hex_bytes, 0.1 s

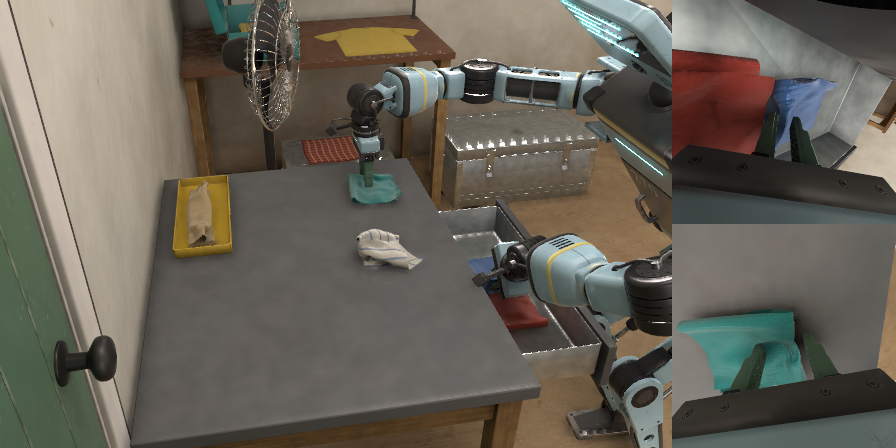R 63 773 1467, 2 100 -1, -17 1 99, 50. L 338 875 1155, -11 76 64, -12 -65 75, 17. Base. Camera 1554, -1 53 85, 100 2 0

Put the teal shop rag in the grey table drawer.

8008008008008008008B08097F679E814808800D74800800800
